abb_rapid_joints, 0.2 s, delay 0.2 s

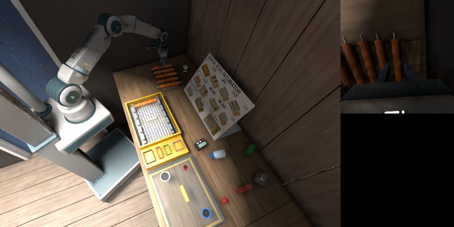R joints -8 60 -13 66 14 55 24, 713 21 59, 0 1 -100, 51 86 1, 39. Torso joints 545. Base. Camera 24 -708 881, 40 38 -83, 69 -73 0
MoveAbsJ [-8.5,60.1,-13.0,66.2,14.2,55.1,24.4], vmax, fine, tool0;
g_MoveTo 39.5;
Set_torso [544.9];
Set_base [0.0,0.0,0.0];

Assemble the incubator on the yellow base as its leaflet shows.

MoveAbsJ [-8.3,61.7,-12.7,66.5,14.4,53.1,24.2], vmax, fine, tool0;
